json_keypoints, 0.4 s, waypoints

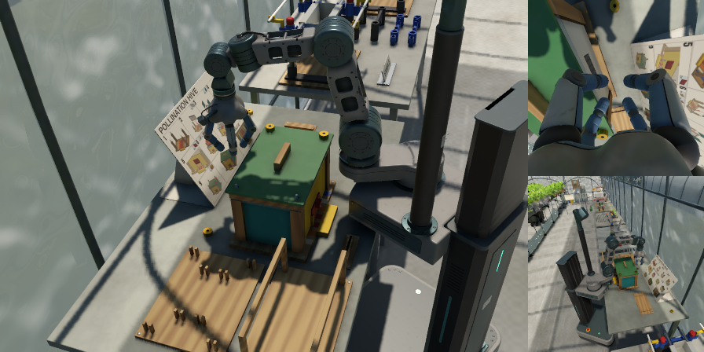R 450 344 206, 0 -1 -100, 83 -55 0, 42, tips 0 -30 157, 31 0 157, 0 30 157, -31 0 158. Base. Camera -544 1068 1061, 60 -50 -62, -68 -73 -7
{"arm": {"points": [450.3, 345.1, 326.1, 424.3, 361.3, 206.0, 475.6, 327.2, 206.1], "thumb": [0.0, -30.5, 157.3], "index": [30.6, 0.0, 157.2], "middle": [0.0, 30.2, 157.4], "ring": [-30.8, 0.0, 157.6]}, "base": [0.0, 0.0, 0.000]}

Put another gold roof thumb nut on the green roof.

{"arm": {"points": [429.9, 451.9, 217.6, 400.1, 457.4, 97.4, 460.8, 446.1, 97.7], "index": [30.7, 0.0, 157.1], "middle": [0.0, 30.1, 157.5], "ring": [-31.0, 0.0, 157.0]}}
